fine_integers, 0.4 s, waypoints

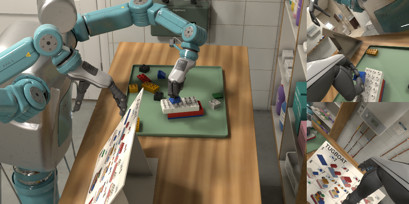R 370 -392 320, 0 0 -100, 100 0 0, 96, tips 15 -12 123, 21 106 124, 4 106 125. L 540 48 86, -3 1 -100, 36 93 0, 0, tips 17 -34 106, 19 -54 108, 7 -44 66. Base. Camera 619 -1457 1036, -9 84 -54, 100 10 -1
36963,-39157,32031,22203,22226,-2,9600,1503,-1200,12308,2122,10562,12426,404,10631,12533,54044,4817,8564,-5673,-30573,-51,0,1735,-3448,10642,1877,-5433,10783,658,-4358,6646,0,0,0

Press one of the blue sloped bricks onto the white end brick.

36959,-39160,32037,22203,22222,-1,9600,1500,-1198,12309,2123,10560,12426,403,10630,12534,51678,4361,7850,-8454,-29862,-114,35,1789,-3848,10464,1979,-5040,10565,655,-4362,6675,-3,17,0
